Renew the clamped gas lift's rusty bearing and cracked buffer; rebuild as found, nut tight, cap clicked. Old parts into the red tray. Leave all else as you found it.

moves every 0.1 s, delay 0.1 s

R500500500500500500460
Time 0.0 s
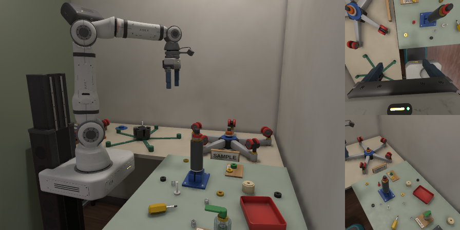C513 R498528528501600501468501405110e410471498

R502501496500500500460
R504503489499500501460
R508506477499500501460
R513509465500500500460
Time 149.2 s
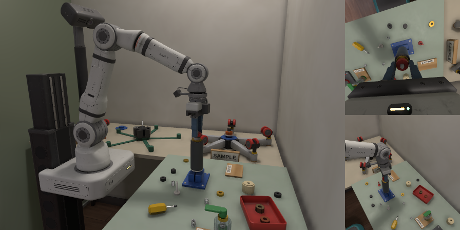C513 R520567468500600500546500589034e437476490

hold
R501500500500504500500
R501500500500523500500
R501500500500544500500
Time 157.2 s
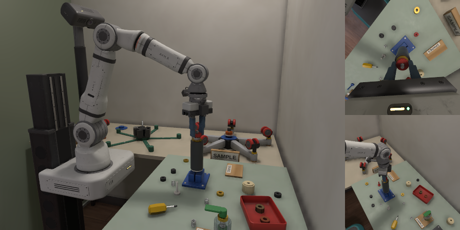C513 R520568468500600500589500546033e438476490

R500500501500560500500
R500500501500559500500
R500500501500559500500
R500500501499559500500
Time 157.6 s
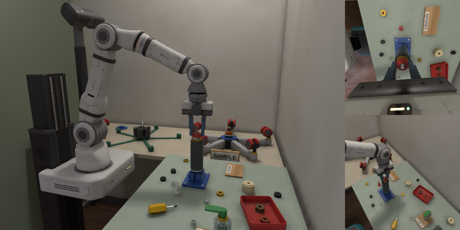C513 R520568468500600500594500465033e438476490

R500500501499560500500
R500500501499560500500
R500500501499559499500
R500500501499559499500
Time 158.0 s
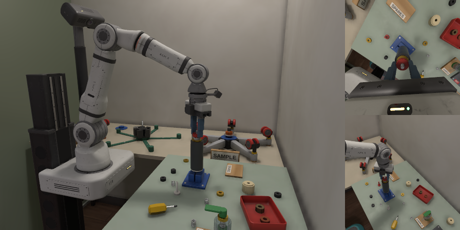C513 R520568468500600500537501407033e438476490

R500500500499559500500
R500500500499559500500
R500500500499559500500
R500500500499560500500
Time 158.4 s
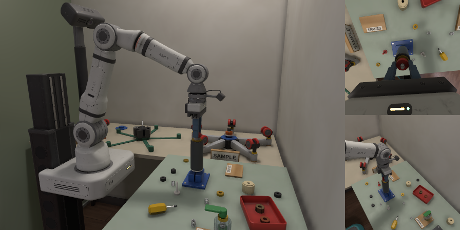C513 R520568468500600501456501410033e437476489

R500500500499560500500
R500500500499559501500
R500500500499559501500
R500500500499559501500
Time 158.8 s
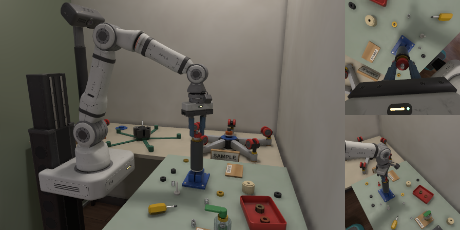C513 R520568468501600501404501473033e437476490

R500500500499559501500
R500500500499559501500
R500500500499560501500
R500500500500560500500
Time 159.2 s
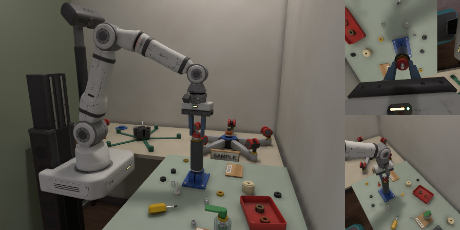C513 R520568468500600500415500553033e437476490

R500500500500559500500
R500500500500559500500
R500500500500555500500
R500500500500536500500
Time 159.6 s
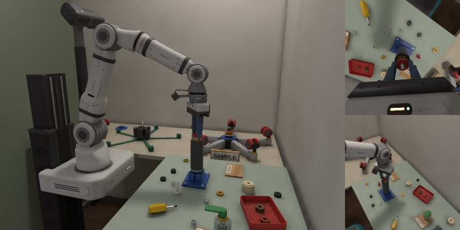C513 R520568468500600500482500598033e438476490

R500500500500515500500
hold
hold
R500500500500500500512
hold
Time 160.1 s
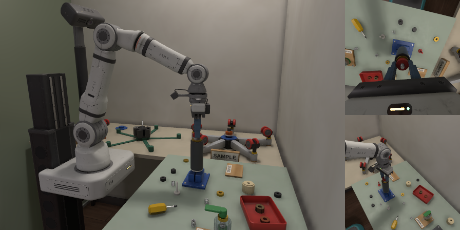C513 R520568468500600500504500600033e438476490

hold
hold
hold
hold
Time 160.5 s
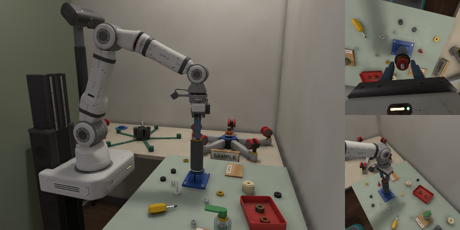C513 R520568468500600500504500600045e438476490

R500499500500496500500
R500499500500477500500
R500500500500456500500
R500500501500443500500
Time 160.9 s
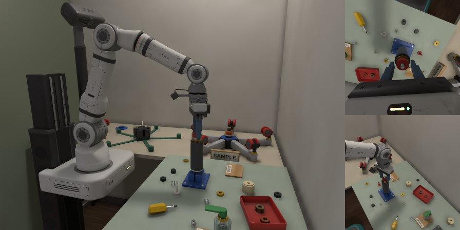C513 R520568468500600500484500599045e438476490

R500500501500441500500
R499500500501441500500
R499500499501441500500
R500500499500441500500
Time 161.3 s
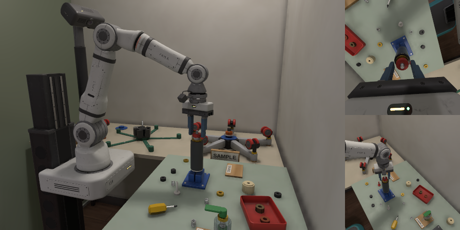C513 R520568468500600500416500555045e437476490

R500499500500441500500
R500500501500441501500
R500500500501441501500
R500500500501441500500
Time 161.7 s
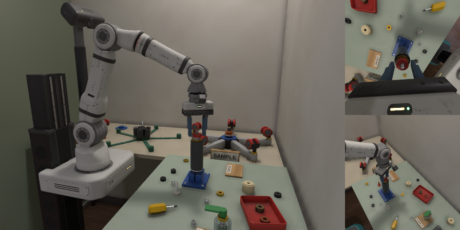C513 R520568468500600500403500475045e437476490

R500499500501441500500
R500499500500440500500
R500500500500440500500
R500500500500441500500
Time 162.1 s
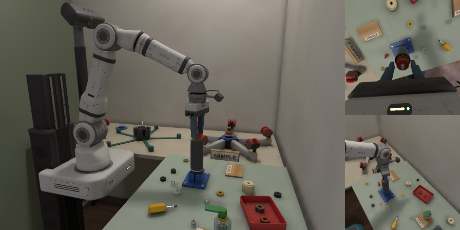C513 R521568468500600500454500411045e438476490

R499500500501441500500
R500500500501441500500
R500500500500441500500
R500500500500441500500
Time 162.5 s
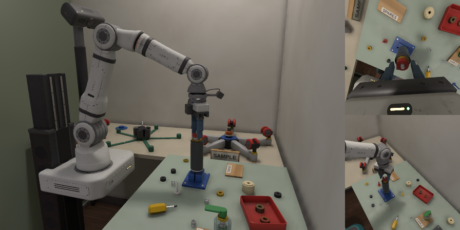C513 R520568468500600500535500406045e437476490

R500500500500441500500
R500500500500441500500
R500500500500441500500
R500499500500441500500
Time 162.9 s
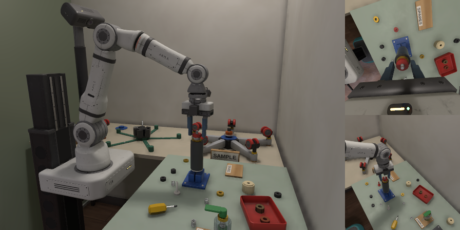C513 R520568468500600500593500463045e437476490

R500500500501441501500
R500500500501441501500
R500500500500441500500
R500499500500441499500
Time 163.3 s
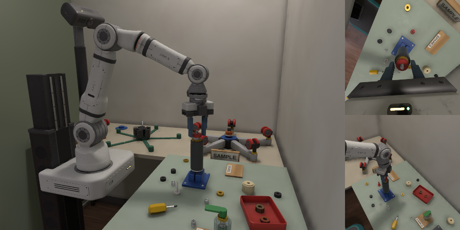C513 R521568468499600500590500544045e438476490

R499499500501444500500
R500500500501464500500
R500500500500485500500
hold
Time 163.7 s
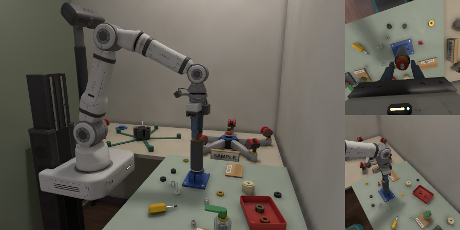C513 R521568468500600500546500589045e438476490

R500500500500500500460
R500500500500501500460
R500500500500501500460
R500500500500500500500
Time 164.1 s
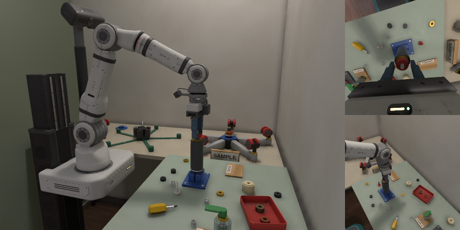C513 R520568468500600500546500589039e438476490

R500500500500500500465
hold
R500500500500504500500
R500500500500522500500
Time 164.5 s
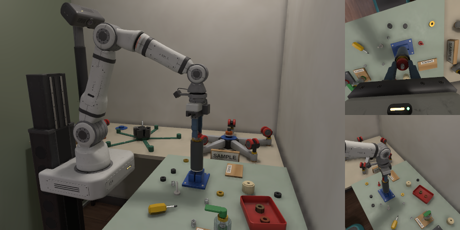C513 R520568468500600500546500589032e437476490

R500500500500542500500
R500500500500553500500
R500500500499556500500
R500500500499556500500
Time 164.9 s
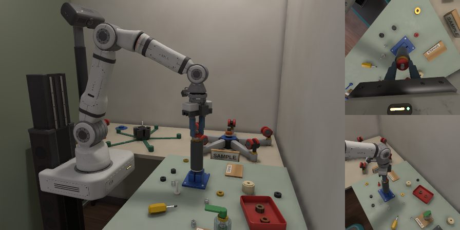C513 R520568468500600500587500549031e437476490

R500500500499556500500
R500500500499556500500
R500500500499556500500
R500500500500556500500
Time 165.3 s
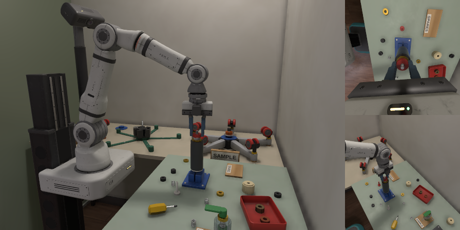C513 R520568468500600500596500472031e437476490

R500500500500556500500
R500500500499556500500
R500500500499556500500
R500500500499556500500
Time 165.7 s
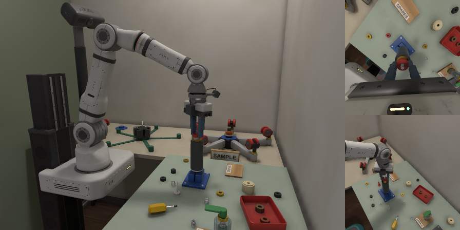C513 R520568468500600500548500412031e438476490

R500500500499556500500
R500500500499556500500
R500500500499556500500
R500500500499556500500
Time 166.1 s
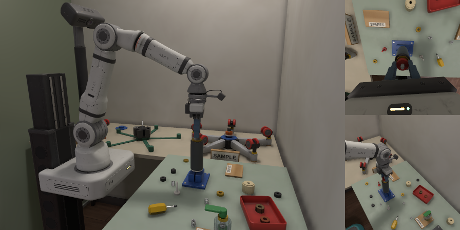C513 R520568468500600501471501404031e438476489

R500500501499556501500
R500500501499557501500
R500500501499555501500
R500500501499545501500
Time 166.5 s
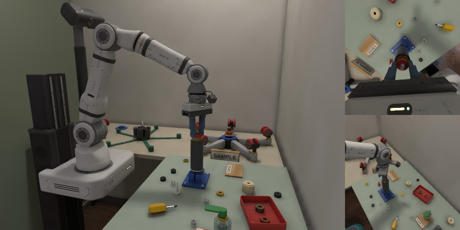C513 R520568468501600500411501454031e437476490

R500500501499535501500
R500500501500530501500
R500500501500528500500
R500500501500528500500
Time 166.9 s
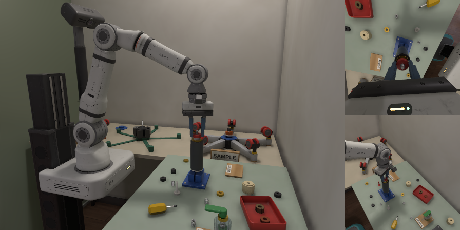C513 R520568468500600500400500503031e437476490

R500500501500528500500
R500500501500528500500
R500500501500529500500
R500500501500529500500
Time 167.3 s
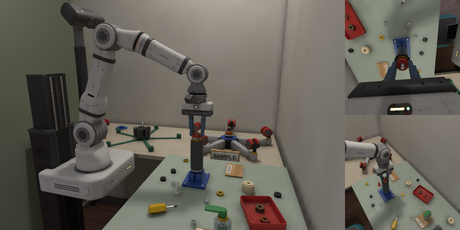C513 R520568468500600500408500540031e437476490

R500500501500528500500
R500500500500499500500
hold
hold
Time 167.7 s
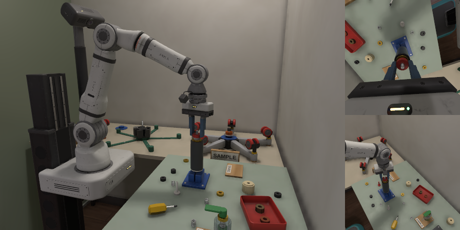C513 R520568468500600500416500554033e438476490

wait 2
R500500500500500500513
R500499500
R500493500
R500485500500499500500
R499472501500498500500
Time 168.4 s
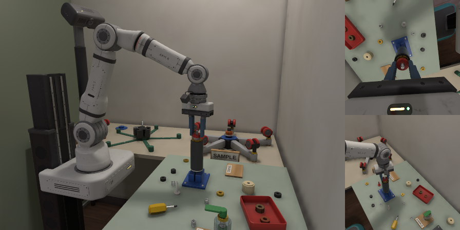C513 R520568468500600500415500552032e437476490

R497461503500495499503
R487471509500489500500
R479483516500482501500
R469494523500474501500
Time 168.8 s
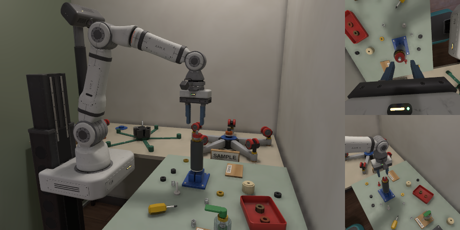C513 R517556470500600500409500542039e432474491

R466505526500467500500
R469520524501462500500
R474530520501460501500
R481538514501459501500
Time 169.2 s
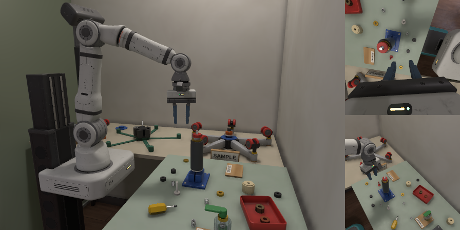C513 R504560480500600500400500496035e420472495

R486541511500458500500
R490543508500458500500
R492544506500459500500
R495548504501459500500
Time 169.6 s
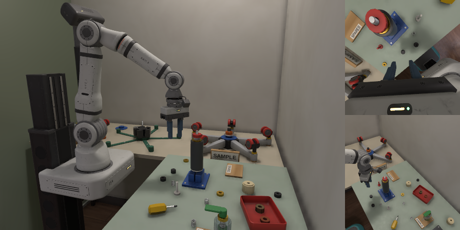C513 R499577484500600500419500441035e420472496

R496550503501460500500
R497551502500465500500
R498548501500473500500
R499538501500484500500
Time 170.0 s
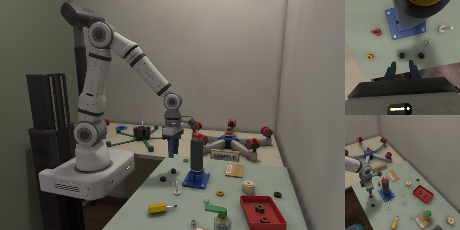C513 R498598485500600500460500408035e431474494

R500526500
R499514500500499500500
R499506500
R500502500
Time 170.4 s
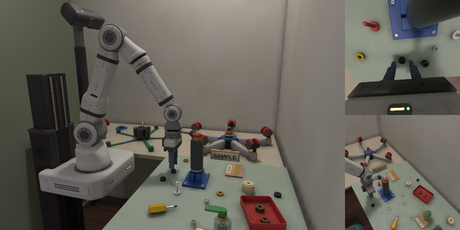C513 R498608485500600500469500405035e441477493

hold
hold
hold
R500505500
R500510500
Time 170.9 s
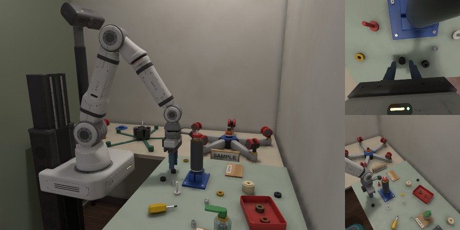C513 R498608485500600500469500405035e442477493

R500515500
R500514500
R500510500
R500505500
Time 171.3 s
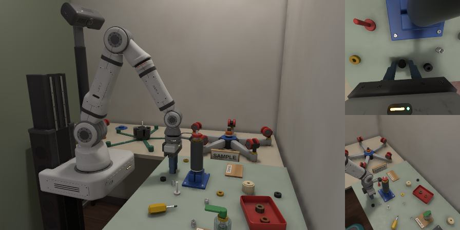C513 R498614485500600500469500405035e446479492

hold
hold
R500499500500500500465
hold
hold
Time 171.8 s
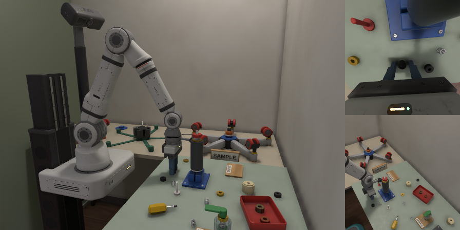C513 R498615485500600500469500405035e447479492

hold
hold
hold
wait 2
R500493500
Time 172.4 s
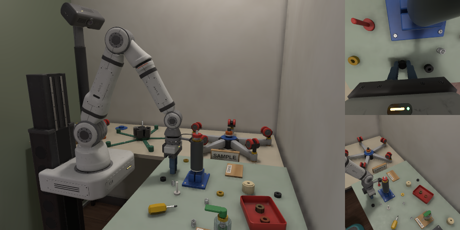C513 R498614485500600500469500405021e447479492

R500484500
R500471500
R501461500
R502452499
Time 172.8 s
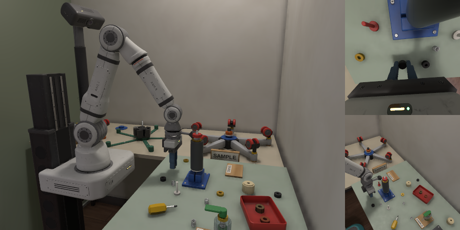C513 R498606485500600500469500405021e442477493

R503448498
R505447496
R507447495
R509448493
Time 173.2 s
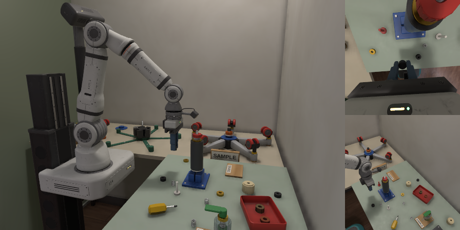C513 R499585484500600500469500405021e427473495

R513449490
R518453485
R524458481
R530468477
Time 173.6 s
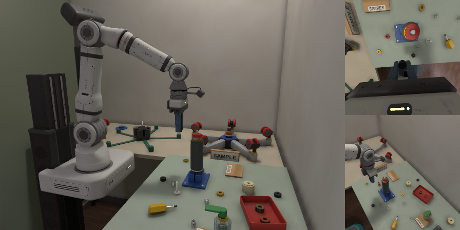C513 R505565480500600500469500405021e420472495

R533477474
R531487476
R525495481
R515506488
